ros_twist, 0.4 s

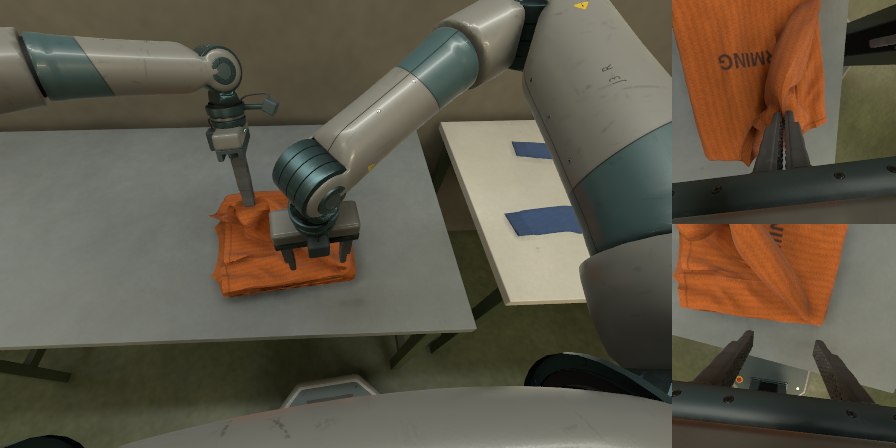R 395 -11 981, 13 1 -99, 3 -100 -1, 86. L 563 125 983, -34 0 -94, -94 -2 34, 5. Base. Head -8 55. Camera 128 -9 1483, 56 -8 -82, -14 -99 0

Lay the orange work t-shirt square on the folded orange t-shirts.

right_twist: {linear: {x: 0.010, y: -0.170, z: 0.034}, angular: {x: 0.01, y: 0.11, z: -0.01}}
right_gripper: {position: 0.103}
left_twist: {linear: {x: 0.000, y: -0.001, z: 0.000}, angular: {x: 0.00, y: 0.00, z: 0.00}}
left_gripper: {position: 0.003}
cmd_vel: {linear: {x: 0.000, y: 0.000}, angular: {z: 0.000}}
head: {pan: 0.00, tilt: 0.00}
